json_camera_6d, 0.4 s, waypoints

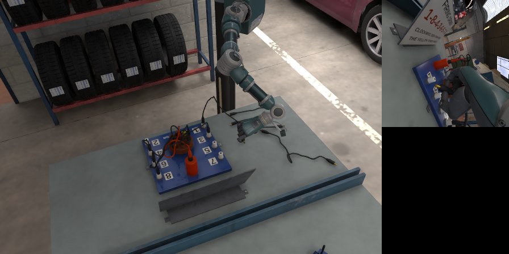R 245 54 1640, -45 45 77, -76 27 -60, 2, tips 19 37 105, 21 62 107, 6 45 63, -10 43 56, -22 42 51. Base. Camera 1283, -9 -73 -68
{"arm": {"position": [0.245, 0.054, 1.640], "rotation": [0.473, 0.854, -0.218, -0.757, 0.267, -0.597], "gripper": 0.002, "thumb": [0.019, 0.037, 0.105], "index": [0.021, 0.062, 0.107], "middle": [0.006, 0.045, 0.063], "ring": [-0.010, 0.043, 0.056], "little": [-0.022, 0.042, 0.051]}, "base": [0.000, 0.000, 0.000]}

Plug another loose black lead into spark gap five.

{"arm": {"position": [0.210, 0.049, 1.650], "rotation": [0.468, 0.879, 0.089, -0.645, 0.409, -0.646], "gripper": 0.000, "thumb": [0.021, 0.052, 0.095], "index": [0.021, 0.048, 0.100], "middle": [0.006, 0.045, 0.063], "ring": [-0.011, 0.043, 0.056], "little": [-0.021, 0.042, 0.051]}, "base": [0.000, 0.000, 0.000]}
